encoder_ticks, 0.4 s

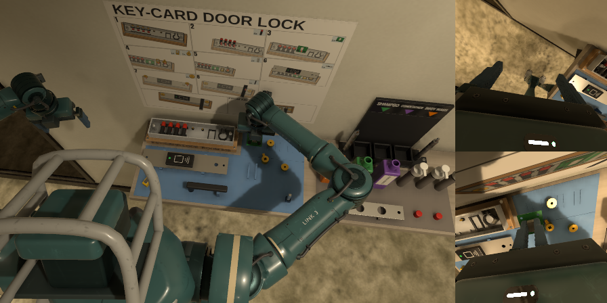R joints 94 49 -99 99 -94 79 -130, 501 -239 84, 12 0 -99, -1 -100 0, 13. L joints 111 68 -105 112 -85 89 -122, 427 324 161, 9 2 -100, 25 -97 0, 110. Torso joints 369. Base. Camera -27 -214 1034, 44 5 -90, 12 -99 0
3116,2609,923,3173,980,2952,574,13,3313,2824,859,3322,1079,3061,657,110,369,0,0,2048

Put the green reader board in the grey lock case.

3120,2384,945,3076,1005,2989,693,9,3312,2824,858,3323,1078,3059,657,110,370,0,0,2048
